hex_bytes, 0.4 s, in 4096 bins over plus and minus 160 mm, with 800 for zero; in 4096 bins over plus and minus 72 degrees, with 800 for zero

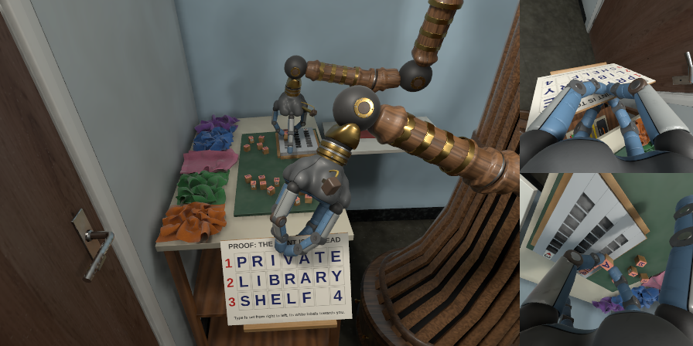R 63 616 1220, -13 98 16, -99 -13 -2, 19, tips 0 -19 179, 137 0 165, 0 20 179, -137 0 165. L 11 456 433, -50 76 -41, -61 -65 -46, 4, tips 0 12 175, 11 0 175, 0 -12 176, -11 -1 176. Base. Camera 1484, -5 55 83, 100 8 0

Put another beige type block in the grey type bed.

8187E98C37FC80D803FA8800800800800800800800800800800800800800800800800800800FFF800800800800800800800800800800800800800800800
